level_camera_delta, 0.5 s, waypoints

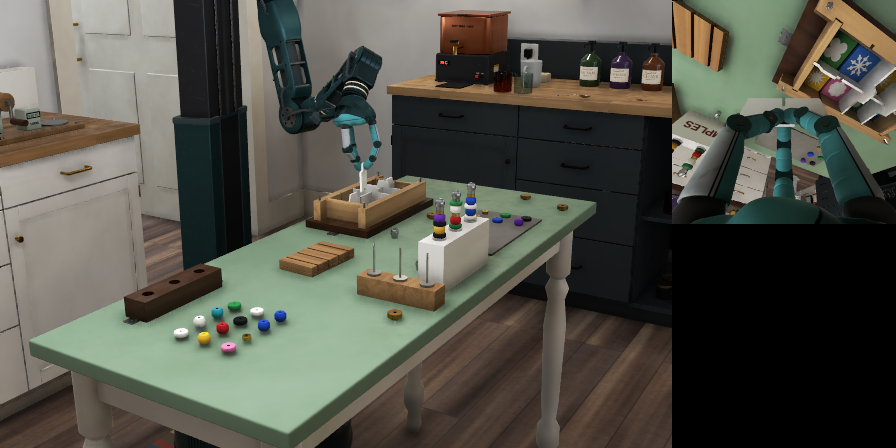R 49 474 1965, 12 98 -15, 61 5 79, 1, tips 0 -7 152, 6 4 152, -11 6 152. Base. Camera 644, -1 30 95, 100 2 0

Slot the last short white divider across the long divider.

R495515572514412511499t500508496i490493493m512493493 B500500500
